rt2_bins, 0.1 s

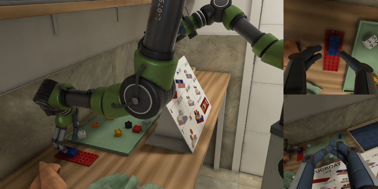R 481 -88 372, 78 26 -56, 28 -96 -6, 0, tips 0 -3 144, 12 5 146, -12 5 146. L 525 349 61, 11 8 -99, 51 -86 -1, 46, tips 0 32 145, 12 -31 147, -12 -30 147. Base. Camera -243 559 544, 75 -54 -38, -60 -80 -4

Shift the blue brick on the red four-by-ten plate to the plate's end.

0 128 128 128 128 128 128 255 128 128 128 128 128 128 128 128 128 134 120 128 128 128 125 163 128 128 128 128 128 128 128 128 128 127 129 131
